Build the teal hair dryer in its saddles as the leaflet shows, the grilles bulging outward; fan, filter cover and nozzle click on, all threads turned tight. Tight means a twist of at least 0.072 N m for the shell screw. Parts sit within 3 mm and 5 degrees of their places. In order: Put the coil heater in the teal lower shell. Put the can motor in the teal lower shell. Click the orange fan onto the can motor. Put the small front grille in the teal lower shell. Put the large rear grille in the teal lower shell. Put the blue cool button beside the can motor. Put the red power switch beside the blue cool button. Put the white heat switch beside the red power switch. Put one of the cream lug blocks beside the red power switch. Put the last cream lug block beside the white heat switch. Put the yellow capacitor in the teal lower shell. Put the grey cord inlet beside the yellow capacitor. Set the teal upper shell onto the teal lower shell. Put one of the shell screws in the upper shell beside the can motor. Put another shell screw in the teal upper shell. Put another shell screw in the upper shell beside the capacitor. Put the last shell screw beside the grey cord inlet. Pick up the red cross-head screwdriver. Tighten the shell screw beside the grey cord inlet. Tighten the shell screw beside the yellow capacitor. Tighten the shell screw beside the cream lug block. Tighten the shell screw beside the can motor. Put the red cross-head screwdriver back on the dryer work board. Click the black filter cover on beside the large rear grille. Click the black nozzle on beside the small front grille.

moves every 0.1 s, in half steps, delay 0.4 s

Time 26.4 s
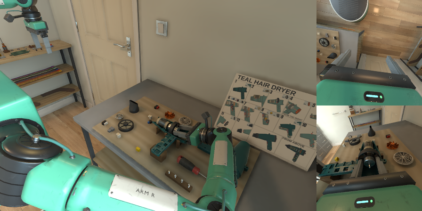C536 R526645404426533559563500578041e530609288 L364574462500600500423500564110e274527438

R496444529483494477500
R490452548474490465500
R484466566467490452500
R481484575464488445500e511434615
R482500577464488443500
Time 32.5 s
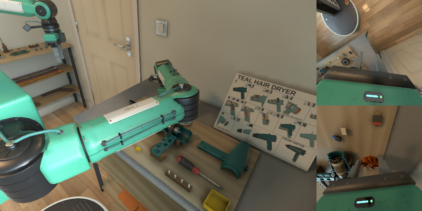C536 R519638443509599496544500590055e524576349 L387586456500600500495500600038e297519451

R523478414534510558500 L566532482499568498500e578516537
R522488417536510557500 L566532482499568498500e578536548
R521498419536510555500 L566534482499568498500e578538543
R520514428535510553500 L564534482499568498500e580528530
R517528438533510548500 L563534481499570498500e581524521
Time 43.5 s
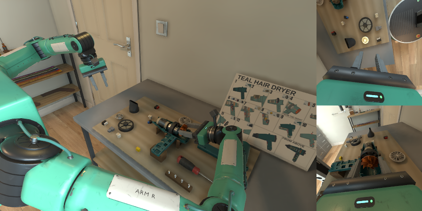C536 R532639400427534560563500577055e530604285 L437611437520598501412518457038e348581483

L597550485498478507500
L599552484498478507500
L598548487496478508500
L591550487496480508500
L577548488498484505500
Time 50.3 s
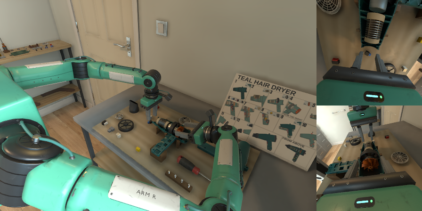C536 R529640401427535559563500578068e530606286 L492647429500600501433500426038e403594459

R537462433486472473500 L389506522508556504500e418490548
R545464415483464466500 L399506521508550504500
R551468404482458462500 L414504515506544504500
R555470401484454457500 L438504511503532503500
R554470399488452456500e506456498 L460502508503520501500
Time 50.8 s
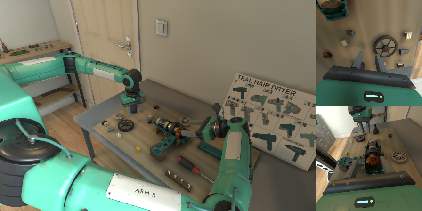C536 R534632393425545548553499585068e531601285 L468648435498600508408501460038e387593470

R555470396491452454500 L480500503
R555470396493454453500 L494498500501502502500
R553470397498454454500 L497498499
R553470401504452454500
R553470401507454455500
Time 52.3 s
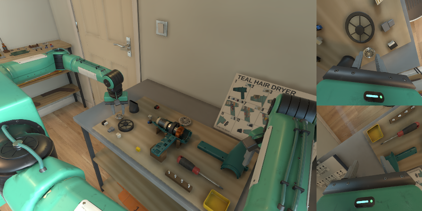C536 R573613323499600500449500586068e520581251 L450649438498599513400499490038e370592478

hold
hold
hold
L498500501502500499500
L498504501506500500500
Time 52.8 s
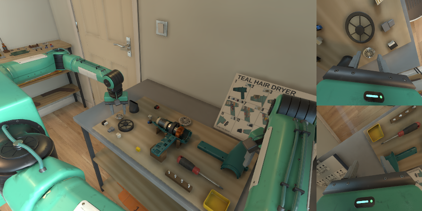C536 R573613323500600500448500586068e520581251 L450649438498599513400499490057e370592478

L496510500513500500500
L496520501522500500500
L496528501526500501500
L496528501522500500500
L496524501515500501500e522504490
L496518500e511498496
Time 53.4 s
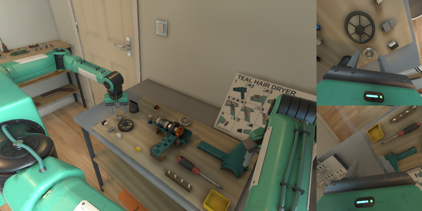C536 R573613323500600500448500586068e520581251 L450650439498598518400500490057e372592477

L496510500e504500499
Le500502500
hold
hold
L497500499500500500483
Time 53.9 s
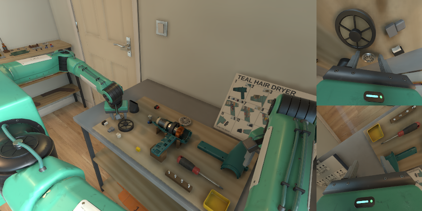C536 R573613323500600500448500586068e520580251 L450657439497594534400501490057e377592475

hold
hold
L498498501
hold
hold
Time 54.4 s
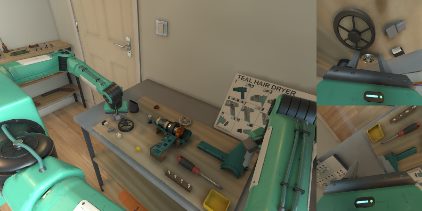C536 R573613323500600500448500586068e520581251 L450658439497594534400500490045e377592475

hold
L497490499
L497480499
L500478500
L502480499497498499500
L511476496489494498500
L522472492480490497500
L537472486467484493500
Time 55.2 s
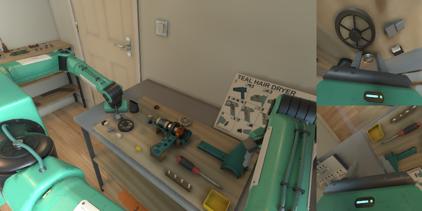C536 R573613323500600500448500586068e520581251 L450656439497594534400500490043e377591475

L551472483456478491500
L561474481450474487500
L566476477446470482500
L566478477445470478500
L567478479445470474500e489550493
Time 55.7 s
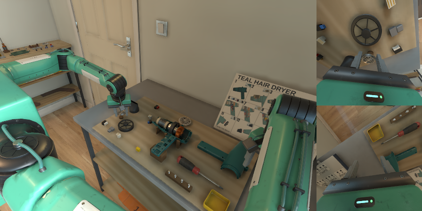C536 R573613323500600500448500586068e520581251 L455650437498598519402501482043e377592475

L567478479446470471500
L567476479448470468500
L565478480451470465500
L565480480454470464500
L563480481456470463500
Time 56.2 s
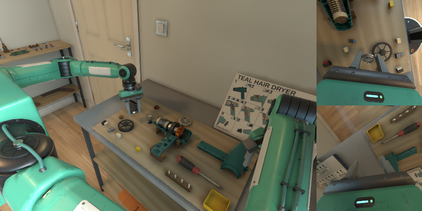C536 R573613323500600500448500586068e520581251 L474643431516594469410501456043e376603474

L559484480460472462500
L548490484468476465500
L534494487475482473500e495554470
L520498490485488484500e499532479
L509502495495494491500
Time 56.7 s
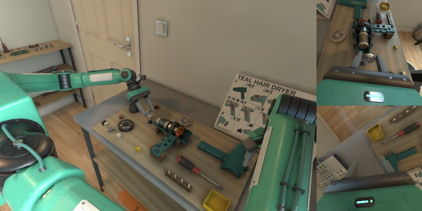C536 R573613323500600500448500586068e520581251 L493637426554560442427501432043e372623468

L501502497499498496500
L497500499
hold
hold
L496500500
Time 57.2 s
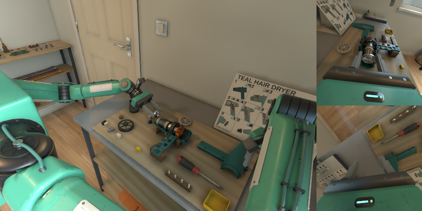C536 R573613323500600500449500586068e520580251 L502636423573535442437501422043e370635461

L494504500
L493508498499500498500
L493510498
L496510500
L498506501
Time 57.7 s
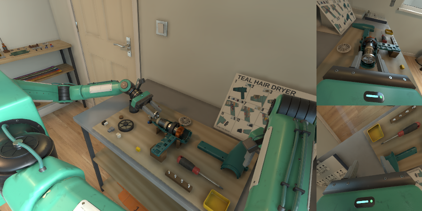C536 R573613323500600500448500586068e520580251 L502637423573535442438501422043e370636461

hold
hold
hold
L497500499
L497502499
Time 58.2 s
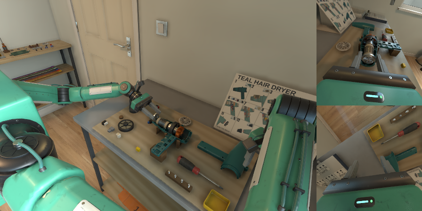C536 R573613323500600500448500586068e520580251 L501640423574534442438501422043e369638460

L497504499
L496506500
L496506500
L498506501
L498506501
L497506499
L497506499
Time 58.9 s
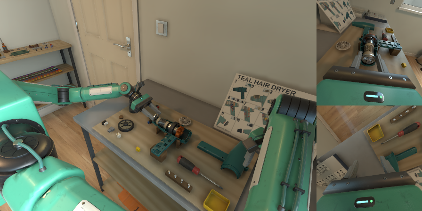C536 R573613323500600500448500586068e520580251 L501641423574534441438501422043e368638460

L497506499
L498504501
hold
L496500500
hold
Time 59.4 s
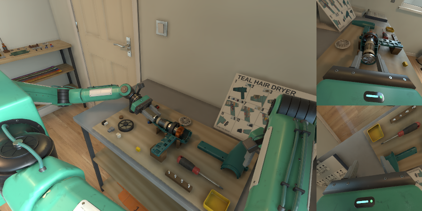C536 R573613323500600500448500586068e520580251 L501643423574534442438501422043e368640459

hold
R493498511500506500511 L497500499501500502510
R488498526501514497500 L497498499501500502506
R482502549501522497500 L494488502
R477506569501528497500 L491478505
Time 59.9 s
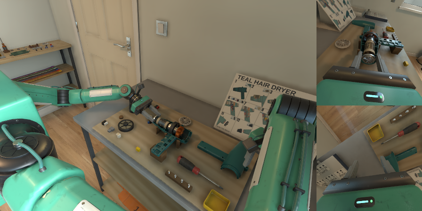C536 R573613323500600500449500586068e520580251 L501644423574534442438501422043e368640458

R470514586500530496500 L492476507
R464518599500532496500e531506561 L491478505500502500500
R464522603502532495500e530506568 L481474507503506501500
R465522605502530495500e531506576 L469466509507510506500
R462524604500528496500 L452460514513518512500
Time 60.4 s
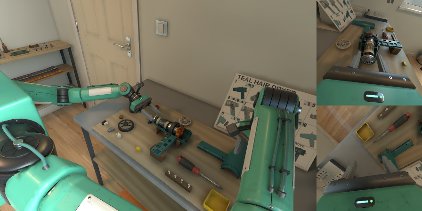C536 R568615339502600500468500595079e525582259 L500641424574535442438500422049e368638460

R464522603500528496500 L434460518520528518500e494434541
R464524603501528497500 L420464519528538524500
R464526603501528497500 L410468521533544526500
R463528601500528496500 L403470521538546526500
R463528601500526496500 L401470522541548523500
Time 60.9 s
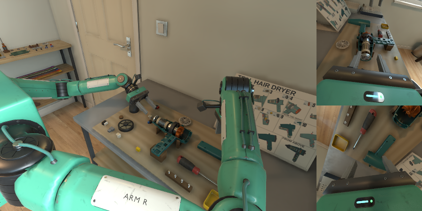C536 R560621365506600500494501600079e531583275 L492633427564544437429502429049e366632465

R463528601500526496500 L401470522543548518500
R465530601500528496500 L401468522544548515500
R465530601500528496500 L401470522545548511500
R465532601500528496500e481512608 L402470524546546508500e475432520
R464538599500530496500e475514605 L400470523546546504500e466432517
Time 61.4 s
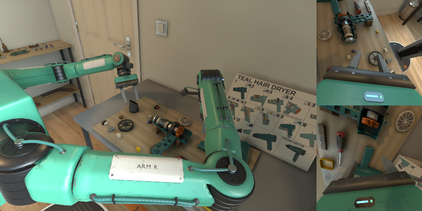C536 R551629394508600498521501598079e535587301 L467625433525577441407502464049e365611475

R466542592500530494500e468518604 L401470522547546500500e451424518
R471544577498528494500e465520590 L413472520542542497500e446424516
R478540560499526496500e468520574 L427476517535536496500e449430511
R486534537501520497500e477514551 L449482511525526497500e458452503
R493524520501512497500e483514530 L468488506515516499500e474478499
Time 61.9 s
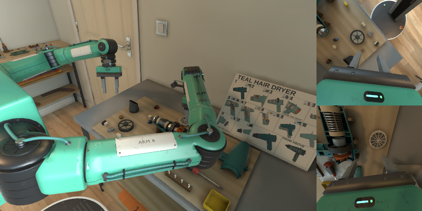C536 R542640422510599494548501588079e531591330 L441617440500597475400502508049e357592481

R498510507e491508516 L485494501506508500500
hold
R499498498
hold
hold
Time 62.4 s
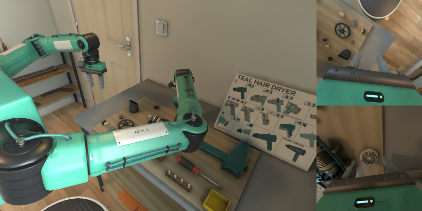C536 R538650435511599491564500577079e524596347 L426613443499600500406499533049e344577483

hold
hold
R500498496 L500500496
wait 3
R499502498497500497500 L497498499
R499510498492500490500
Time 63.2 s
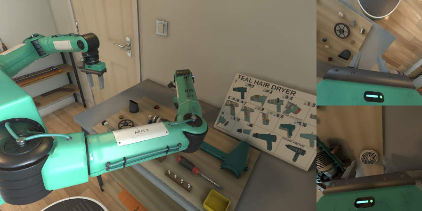C536 R538650435511599491563500577079e524596347 L426613443499600500406499533049e345577483

R497520499487500483500
R496526500484500480500
R497526499487500483500
R497522497492500490500
R499516496496500495500
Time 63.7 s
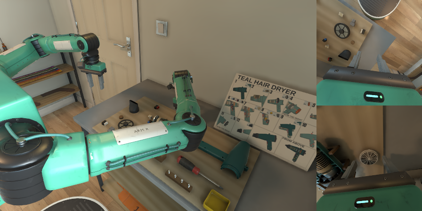C536 R538652435516598487563500577079e523596348 L426613443499600500406499533049e345577483

R499508498
R499502498
hold
L499498498
hold
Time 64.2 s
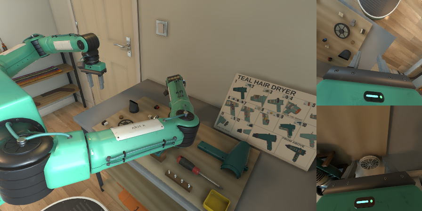C536 R538658435526594478563500577079e520598354 L426613443499600500406499533049e345577483

R499498498500500500483
hold
hold
hold
R499498498500500500495
hold
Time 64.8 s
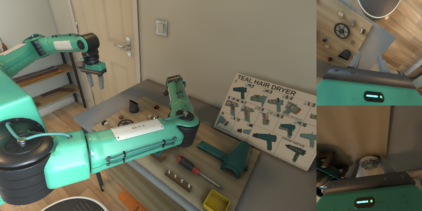C536 R538658435526594478563500577066e520598354 L426613443499600500406499533049e345577483

hold
R499490498
R499482496
R499476496
R499474496503500501500
R498462490508500510500
R497448480513500518500e524482461
R496438465524500529500e536484431
R496434455532500539500e540498406
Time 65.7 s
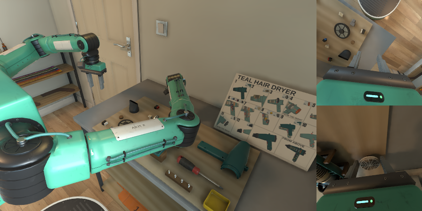C536 R538655435526594478563500577066e520597354 L426613443499600500406499533049e345577483

R496440444538500550500e537510388
R495450440543500557500
R494458438545500558500
R496466437547500557500
R496474437545500558500
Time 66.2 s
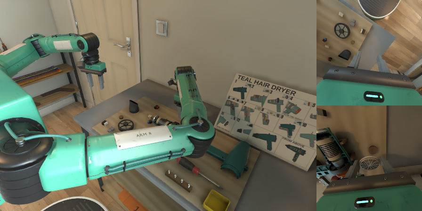C536 R537641428506600496563500578066e528594337 L426613443499600500406499533049e345577483

R496480437545500558500
R496492439544500556500
R497506441543500552500
R499516451536502544500e480540446
R499522464525502533500
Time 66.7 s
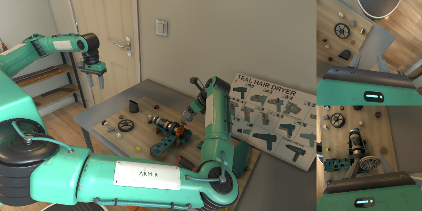C536 R536630411456582536562500578066e533603304 L426613443499600500406499533049e345577483

R499520479516500520500
R496516489508498510500
hold
R496502500
hold
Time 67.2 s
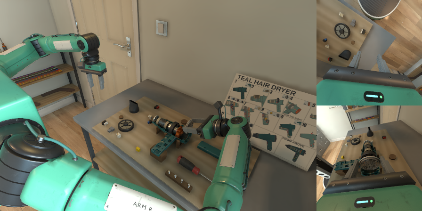C536 R536633396428537559563499577066e527615284 L426613443499600500406499533049e345577483

hold
R497498499
hold
hold
R496498500
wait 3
R498502501
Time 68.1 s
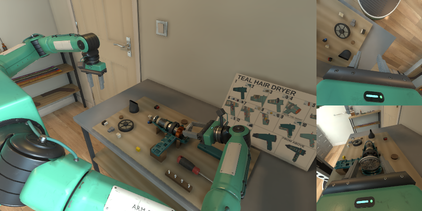C536 R536634395427533559563499578066e526616284 L426613443499600500406499533049e345577483

R499508503
R496514501499498498500
R496516501
R498512501
R498506501
R497502499
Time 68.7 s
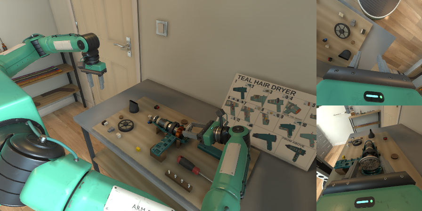C536 R536635396427533559563499578066e526617284 L426613443499600500406499533049e345577483

hold
hold
hold
hold
R497500499
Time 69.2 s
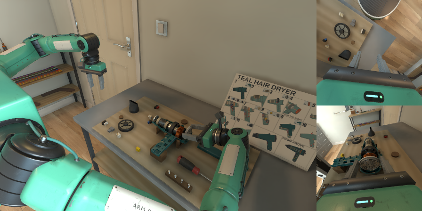C536 R536639396426534558562499578066e526618285 L426613443499600500406499533049e345577483

R497502499
R497506499
R498508501
R496508501
R496506500
R497506499
R497506499
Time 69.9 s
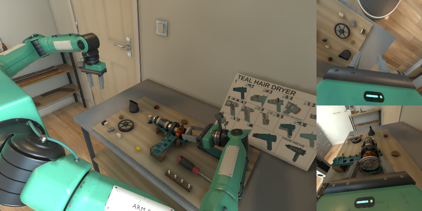C536 R536640396427534559562499578066e526618285 L426613443499600500406499533049e345577483

R497506499
R497506499
R497506499
R498504501
R498502501
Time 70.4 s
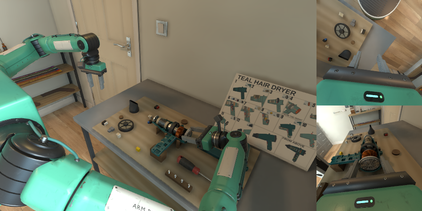C536 R536643396426534559562499578066e526619286 L426613443499600500406499533049e345577483

hold
hold
R497500499500500500510 L510506498500496500487
R497498499500500500506 L524514495500490500500
R501488497 L545526489500482500500
R504478494 L563536487499476498500
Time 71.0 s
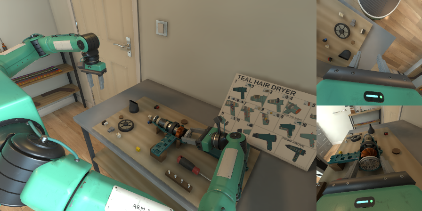C536 R536644396426534559562499578066e525620286 L426613443499600500406499533049e345577483

R504476494 L579546483502470499500
R505476492499498498500 L589552482502466499500
R512472481496494495500 L593556480499464498500
R518464468491486488500 L594556482499464498500
R526458445488476479500 L594556482502464499500e589526464
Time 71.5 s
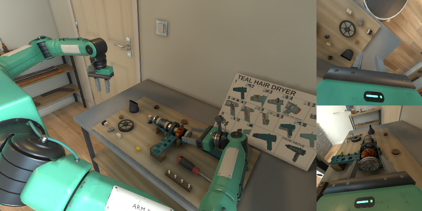C536 R536642395426534559562499578072e526619285 L436619441499600500402499520036e354579482

R537456426484466470500 L596554481501462497500e584520462
R543460409483456460500e521444516 L596554481501462497500
R548464399482450453500 L594552482501464497500
R550462394485448448500e513434495 L584548484501468497500
R550462394489448447500e509418473 L569540485501472497500
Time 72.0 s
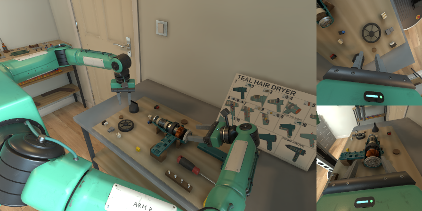C536 R541634388424544548553498585072e528613286 L463634436499600500401499486036e379587475

R550462394495448446500e503418456 L550526490501480497500
R549464392499448447500e491446441 L530516495501488497500
R550464394506448447500e482466430 L512506498
R549464398509450450500e472474419
R543468409511456455500
